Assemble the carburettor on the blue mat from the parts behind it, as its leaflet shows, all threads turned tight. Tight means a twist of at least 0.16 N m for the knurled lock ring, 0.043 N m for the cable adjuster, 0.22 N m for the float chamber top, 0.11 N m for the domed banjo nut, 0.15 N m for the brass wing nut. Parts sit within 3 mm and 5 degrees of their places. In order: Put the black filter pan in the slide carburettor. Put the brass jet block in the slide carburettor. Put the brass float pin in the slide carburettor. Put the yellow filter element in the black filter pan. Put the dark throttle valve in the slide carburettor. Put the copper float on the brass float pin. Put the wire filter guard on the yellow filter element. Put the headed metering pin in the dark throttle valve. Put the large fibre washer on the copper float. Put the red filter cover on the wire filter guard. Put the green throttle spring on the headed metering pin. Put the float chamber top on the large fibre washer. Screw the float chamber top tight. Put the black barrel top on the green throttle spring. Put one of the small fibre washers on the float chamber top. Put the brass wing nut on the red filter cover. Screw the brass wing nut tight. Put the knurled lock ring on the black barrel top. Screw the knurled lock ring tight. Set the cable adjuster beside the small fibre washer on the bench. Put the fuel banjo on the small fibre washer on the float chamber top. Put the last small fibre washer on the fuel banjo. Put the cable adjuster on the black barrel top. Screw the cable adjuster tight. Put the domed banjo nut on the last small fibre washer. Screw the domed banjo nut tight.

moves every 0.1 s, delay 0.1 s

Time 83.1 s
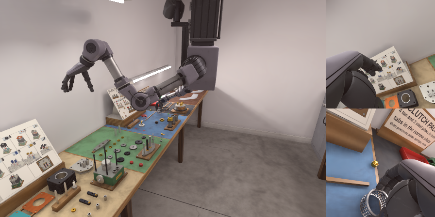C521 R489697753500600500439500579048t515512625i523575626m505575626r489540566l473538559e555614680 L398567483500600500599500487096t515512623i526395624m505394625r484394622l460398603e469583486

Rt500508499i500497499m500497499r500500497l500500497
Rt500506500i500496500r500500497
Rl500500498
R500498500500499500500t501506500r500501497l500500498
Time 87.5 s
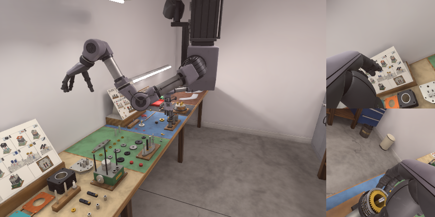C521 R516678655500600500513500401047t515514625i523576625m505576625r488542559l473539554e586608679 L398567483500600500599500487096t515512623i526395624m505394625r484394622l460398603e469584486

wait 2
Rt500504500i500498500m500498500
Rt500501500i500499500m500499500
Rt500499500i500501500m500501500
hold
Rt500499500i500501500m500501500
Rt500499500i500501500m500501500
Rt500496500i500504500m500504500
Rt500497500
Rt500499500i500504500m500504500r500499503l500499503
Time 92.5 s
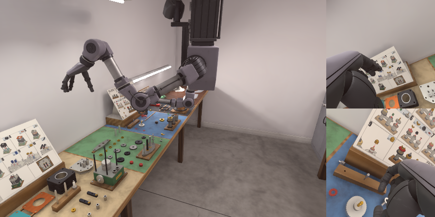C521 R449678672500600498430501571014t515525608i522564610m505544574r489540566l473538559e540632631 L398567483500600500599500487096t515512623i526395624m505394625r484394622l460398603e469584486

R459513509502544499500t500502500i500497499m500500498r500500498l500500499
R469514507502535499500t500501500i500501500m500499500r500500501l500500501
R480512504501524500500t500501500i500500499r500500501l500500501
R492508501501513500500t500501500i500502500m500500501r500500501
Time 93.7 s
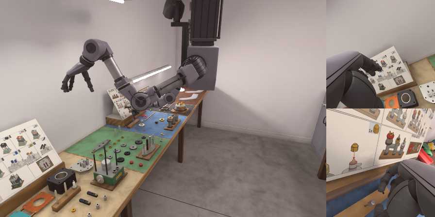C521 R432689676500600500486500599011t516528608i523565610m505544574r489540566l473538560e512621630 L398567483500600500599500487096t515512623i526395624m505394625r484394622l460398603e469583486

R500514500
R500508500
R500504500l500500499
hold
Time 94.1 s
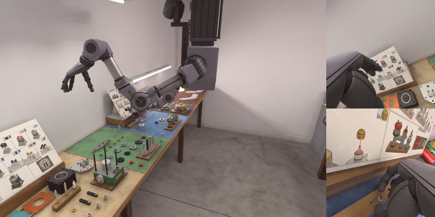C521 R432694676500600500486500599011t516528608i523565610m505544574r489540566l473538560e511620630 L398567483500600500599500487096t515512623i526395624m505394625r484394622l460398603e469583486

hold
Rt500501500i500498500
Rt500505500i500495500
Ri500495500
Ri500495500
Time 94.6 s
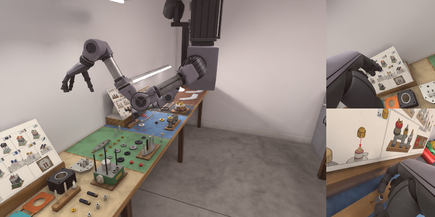C521 R432694676500600500486500599006t516532608i522561610m505544574r489540566l473538559e511620630 L398567483500600500599500487096t515512623i526395624m505394625r484394622l460398603e469583486

Rt500502500i500495500
Ri500495500
Rt500502500i500495500
Rt500503500i500495500
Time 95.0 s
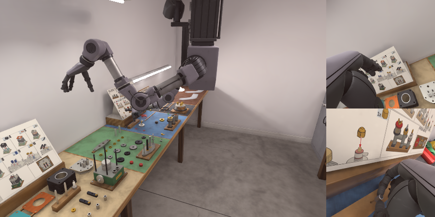C521 R432694676500600500486500599001t516534608i522555610m505544574r489540566l473538559e511620630 L398567483500600500599500487096t515512623i526395624m505394625r484394622l460398603e469583486

Rt500504500i500495499
Rt500501499i500498498m500500499r500500499
Rm500500498r500500497l500500498
Rm500500497
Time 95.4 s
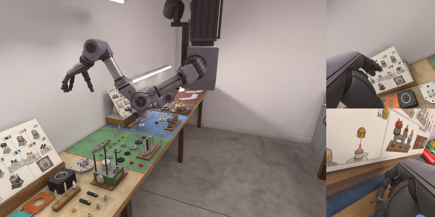C521 R432694676500600500486500599000t515534608i521553609m505544573r489540565l473538559e511620630 L398567483500600500599500487096t515512623i526395624m505394625r484394622l460398603e469584486

Rt501503499i500498499m500500497r500500497l500500498
hold
hold
R500492500
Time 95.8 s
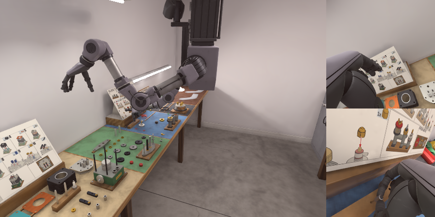C521 R432694676500600500486500599000t516535608i521554610m505544570r489540562l473538557e511620630 L398567483500600500599500487096t515512623i526395624m505394625r484394622l460398603e469583486

R500485500
R499486500
R500489500i500497499m500500499r500501499l500501499
R506485500
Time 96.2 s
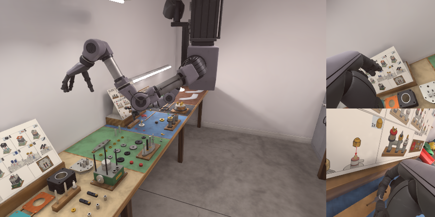C521 R432689676500600500486500599000t516535608i521554610m505544570r489540562l473538557e513622630 L398567483500600500599500487096t515512623i526395624m505394625r484394622l460398603e469583486

R515479499500502500500
R531475499500504500500
R546474500499505499500
R558479500499506499500
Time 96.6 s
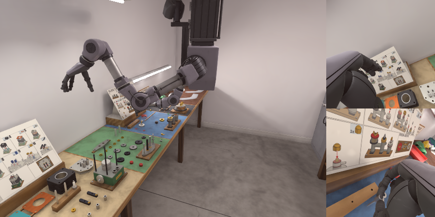C521 R445679676500600499491501600000t515535608i521553610m505544569r489541561l473539556e526628628 L398567483500600500599500487096t515512623i526395624m505394625r484394622l460398603e469583486

R563482500500507499500
R567486499500508498500
R567488499499508498500
R567491499499507499500
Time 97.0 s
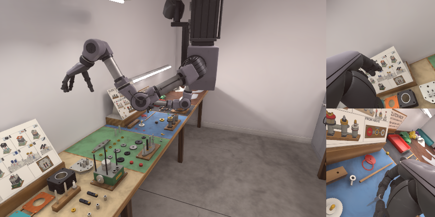C521 R472672675501600499502501600000t516535608i521553610m505544569r489541561l473539556e549633627 L398567483500600500599500487096t515512623i526395624m505394625r484394622l460398603e469583486

R569492500499507499500
R568494500499507498500
R568496500499508498500
R567498500500508498500
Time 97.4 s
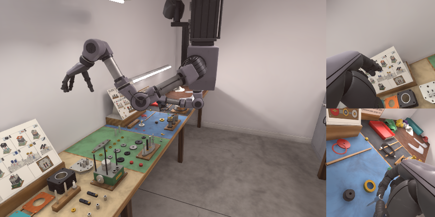C521 R502669675502600497513502599000t515535608i521553610m505544569r489541561l473539556e576631629 L398567483500600500599500487096t515512623i526395624m505394625r484394622l460398603e469583486

R562499499500507499500
R549502499499505499500
R532504500499503499500
R515503501500502499500
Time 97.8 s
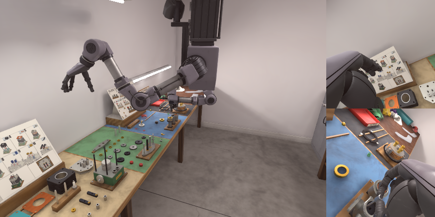C521 R523669675502600497520503598000t516535608i521553610m505544569r489541561l473539556e597623632 L398567483500600500599500487096t515512623i526395624m505394625r484394622l460398603e469583486

R505501500
R500500500
hold
hold
R500501500504500500500
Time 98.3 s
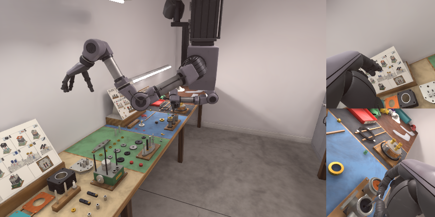C521 R524670675503600497521503598000t516535608i521553610m505544569r489541561l473539556e597623632 L398567483500600500599500487096t515512623i526395624m505394625r484394622l460398603e469583486

R501503500507500501500
R501508499505500501500
R501513500
R501516500
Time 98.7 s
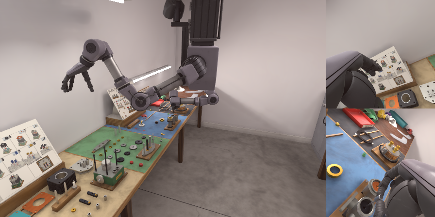C521 R525672675502600503521496598000t516535608i521553610m505544569r489541561l473539556e598623627 L398567483500600500599500487096t515512623i526395624m505394625r484394622l460398603e469584486

R501517500
R500516500
R499514500
R500508500
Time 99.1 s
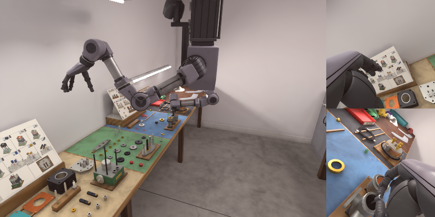C521 R525679675502600503521496598000t516535608i521553610m505544569r489541561l473539556e597623626 L398567483500600500599500487096t515512623i526395624m505394625r484394622l460398603e469584486

hold
hold
hold
Rt500501499i500499499
Rt500501500i500499500
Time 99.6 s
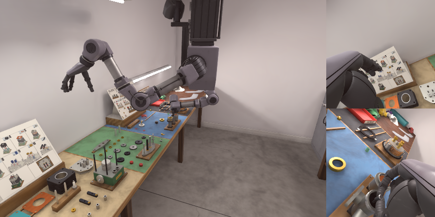C521 R525680675502600503521496598000t515535608i521553610m505544569r489541561l473539556e597623626 L398567483500600500599500487096t515512623i526395624m505394625r484394622l460398603e469583486

Rt500499500i500501500
hold
Rt500498500i500501500
Ri500502500
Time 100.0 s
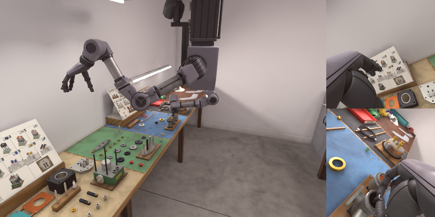C521 R525680675502600503521496598001t515533608i522555610m505544569r489541561l473539556e597623626 L398567483500600500599500487096t515512623i526395624m505394625r484394622l460398603e469583486

Rt500496500i500504500
Rt500498500i500505500m500500501r500500501l500500501
Rt500499500m500500502r500499502l500499502
hold
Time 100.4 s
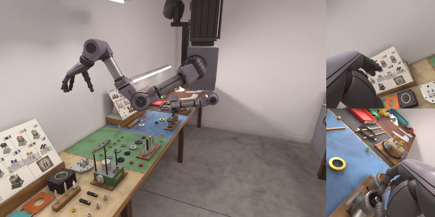C521 R525680675502600503521496598006t515531608i522559610m505544570r489541562l473538557e597623626 L398567483500600500599500487096t515512623i526395624m505394625r484394622l460398603e469583486

R500496500i500501500
R500489500
R500485500t500501500m500500501r500500501
R500488500t500502500m500500502r500500502l500500501
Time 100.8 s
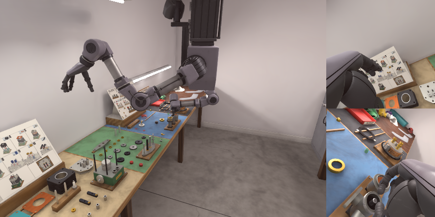C521 R525676675502600503521496598006t515531608i522560610m505544571r489540563l473538558e598623627 L398567483500600500599500487096t515512623i526395624m505394625r484394622l460398603e469583486

R500493500m500500502r500500502
Rm500500502r500500502l500500501
Rl500500501
hold
hold
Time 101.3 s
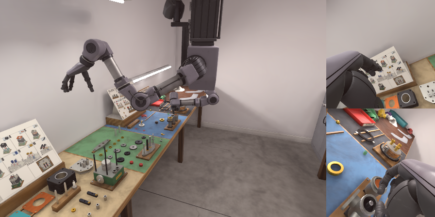C521 R525675675502600503521496598004t515533608i522560610m505544574r489540566l473538559e598623627 L398567483500600500599500487096t515512623i526395624m505394625r484394622l460398603e469583486

B504500497
B514501489
B529501477
B543501465
B553501457
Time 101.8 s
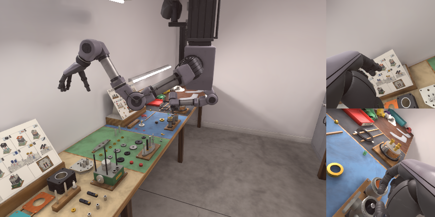C521 R522675677502600503525496597004t515533608i522560610m505544574r489540566l473538559e590623626 L386567492500600500598500482096t515512623i526395624m505394625r484394622l460398603e453584493

B558501454
B558501454
B553501457
B544501463
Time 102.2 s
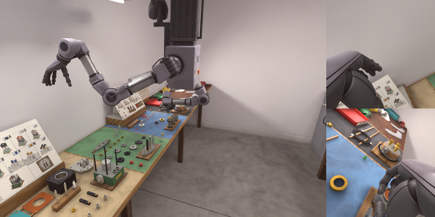C521 R512675685502600503538496592004t515533608i522560610m505544574r489540566l473538559e574623624 L353567519500600500595500469096t515512623i526395624m505394625r484394622l460398603e419583512

B533501473
B518500485
hold
hold
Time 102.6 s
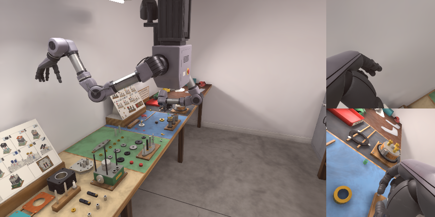C521 R508675689503600503545496589004t515533608i522560610m505544574r489540566l473538559e567623624 L337567536500600500593500462096t515512623i526395624m505394625r484394622l460398603e407583521

hold
hold
hold
R492500505501503502500t500498500i500502499
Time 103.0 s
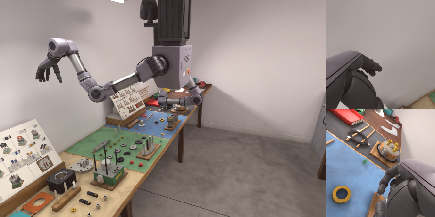C521 R509675689503600503545496589004t515533608i522560610m505544574r489540566l473538559e567623624 L338567535500600500593500463096t515512623i526395624m505394625r484394622l460398603e408583520

R482501510501507503500t500495500i500505499
R471503517502511505500t500491501i501508500
R463507521504515507500t500490500i501510500
R456510525505517508500t500490500i501511500
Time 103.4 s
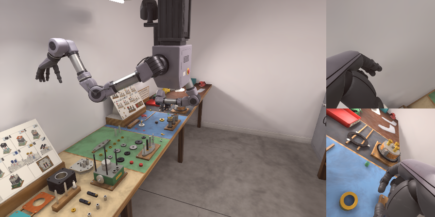C521 R500676694497600505555497583014t515526609i523567610m505544574r489540566l473538559e555629630 L338567535500600500593500463096t515512623i526395624m505394625r484394622l460398603e408584520

R450513527506519508500t500491501i501508500
R448515529506520508500t500495500
R450516527507520508500
R450518527508520507500
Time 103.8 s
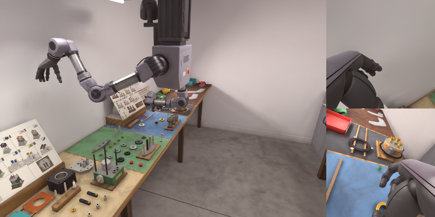C521 R478682707489598516577498564028t515517609i524576610m505544574r489540566l473538559e530633640 L338567535500600500593500463096t515512623i526395624m505394625r484394622l460398603e407584520

R452520526507519506500
R455524524507518505500
R460526522507517504500
R474524513505512503500
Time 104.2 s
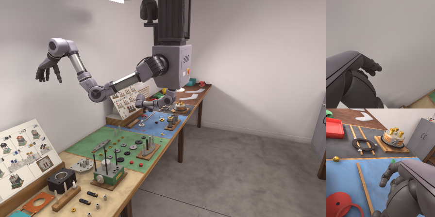C521 R458691718487594531592499540028t515517608i524576610m505544574r489540566l473538559e502628649 L338567535500600500593500463096t515512623i526395624m505394625r484394622l460398603e407584520

R486521507503507502500
R496513502501503501500
hold
R500500500500500500500
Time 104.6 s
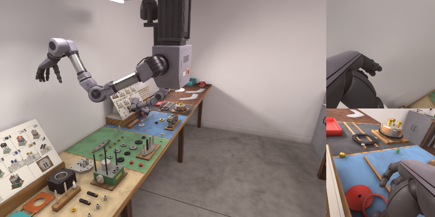C521 R452698722488593536595500530028t515517608i524576610m505544574r489540566l473538559e494625652 L338567535500600500593500463096t515512623i526395624m505394625r484394622l460398603e407584520

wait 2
Rt500499500i500501500
Rt500496504i500504504
Rt500495505i500505505
hold
R500502500
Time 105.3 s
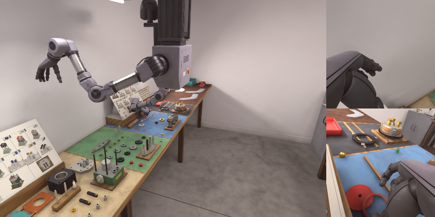C521 R452698721488593536595500530035t515513613i524581614m505544574r489540566l473538559e494625652 L338567535500600500593500463096t515512623i526395624m505394625r484394622l460398603e407583520

R501508500
R501514499
R501515499
R500511499
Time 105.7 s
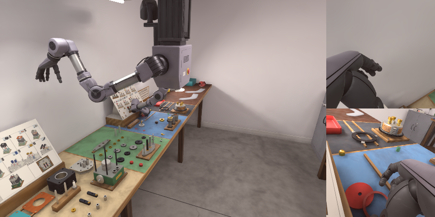C521 R452702721489593536595500531036t515512613i524581615m505544574r489540566l473538559e491623653 L338567535500600500593500463096t515512623i526395624m505394625r484394622l460398603e407583520

R500505500
R500502500
Rt500501498i500498498
Rt500504495i499495495
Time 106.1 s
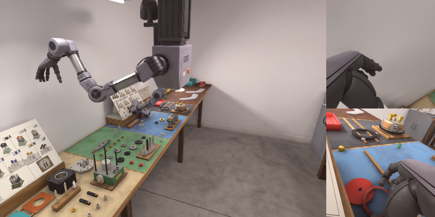C521 R452704721488593536595500531035t515513613i524581614m505544574r489540566l473538559e491623653 L338567535500600500593500463096t515512623i526395624m505394625r484394622l460398603e407584520

Rt500505496
Rt500501500i500500501
Rt501503500i500496500m500500499r500500499l500500499
Rm500500497r500500497l500500497
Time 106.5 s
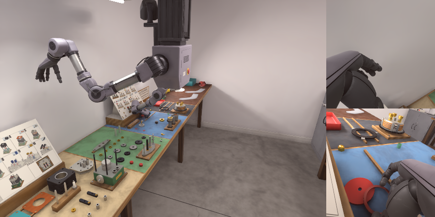C521 R452704721488593536595500531031t515515610i524579612m505544574r489540566l473538559e490623653 L338567535500600500593500463096t515512623i526395624m505394625r484394622l460398603e407584520

hold
Rm500500497r500500497
Rm500500497r500500497l500500498
Rt500503500m500500497l500500498
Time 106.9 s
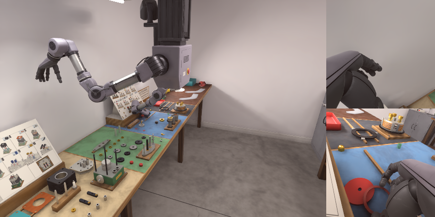C521 R452704721488593536595500530031t516515610i524578612m505544570r489540562l473538556e490623653 L338567535500600500593500463096t515512623i526395624m505394625r484394622l460398603e407583520

Rm500500497r500501498
R501499500
R503491499t500504499m500500498r500501498l500501499
R507483497
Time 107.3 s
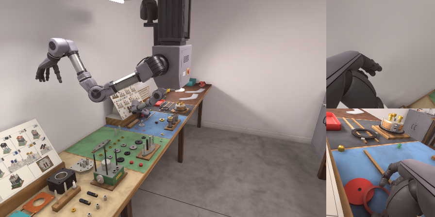C521 R453703721489593536595500530031t515515610i524578612m505544567r488541560l473538554e492624652 L338567535500600500593500463096t515512623i526395624m505394625r484394622l460398603e407583520

R519478493
R533478488
R547478483
R555479480
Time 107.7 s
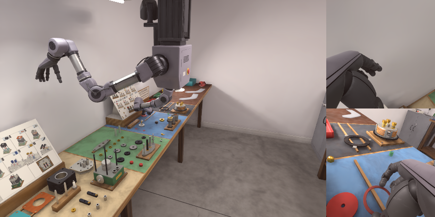C521 R466693716488593536595500531031t515515610i524578612m505544566r488541559l473539554e512631646 L338567535500600500593500463096t515512623i526395624m505394625r484394622l460398603e407583520

R559482479
R560483479
R561485479
R560487479
